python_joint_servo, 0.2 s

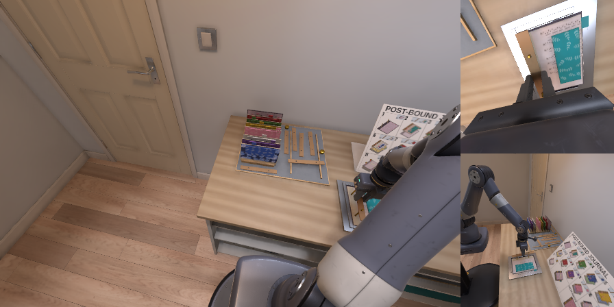R joints 30 43 91 0 46 -30, 447 -226 75, 0 -1 -100, 1 -100 1, 20. Torso joints 511. Base. Camera 15 170 731, 62 14 -77, 22 -97 0
arm.servo_j([0.528, 0.747, 1.592, -0.004, 0.796, -0.531])
arm.gripper.move(0.020)
torso.move(0.511)
base.move(0.000, 0.000, 0.000)

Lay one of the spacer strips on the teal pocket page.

arm.servo_j([0.527, 0.794, 1.598, -0.005, 0.745, -0.529])
arm.gripper.move(0.000)
